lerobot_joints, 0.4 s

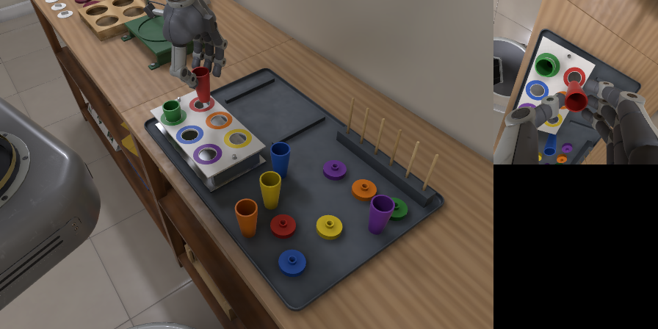R joints 1 48 29 106 -54 37 39, 576 203 160, 10 1 -100, 98 15 10, 36, tips 0 -30 176, 30 25 178, 0 29 179, -30 23 178. Torso joints 936. Camera 50 -412 690, 50 47 -73, 63 -77 -6
{"j1.pos": 0.9, "j2.pos": 47.8, "j3.pos": 28.8, "j4.pos": 106.0, "j5.pos": -54.1, "j6.pos": 37.2, "j7.pos": 38.7, "grip.pos": 24, "thumb_x.pos": 0.0, "thumb_y.pos": -30.2, "thumb_z.pos": 176.0, "index_x.pos": 30.3, "index_y.pos": 24.8, "index_z.pos": 177.9, "middle_x.pos": 0.0, "middle_y.pos": 29.1, "middle_z.pos": 178.6, "ring_x.pos": -30.3, "ring_y.pos": 23.0, "ring_z.pos": 177.8, "t1.pos": 936.0}

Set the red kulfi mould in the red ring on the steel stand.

{"j1.pos": -1.2, "j2.pos": 49.5, "j3.pos": 28.0, "j4.pos": 104.7, "j5.pos": -54.8, "j6.pos": 36.6, "j7.pos": 40.7, "grip.pos": 14, "thumb_x.pos": 0.0, "thumb_y.pos": -28.2, "thumb_z.pos": 176.0, "index_x.pos": 30.3, "index_y.pos": 25.3, "index_z.pos": 177.9, "middle_x.pos": 0.0, "middle_y.pos": 24.5, "middle_z.pos": 177.9, "ring_x.pos": -30.3, "ring_y.pos": 24.2, "ring_z.pos": 177.8, "t1.pos": 936.7}
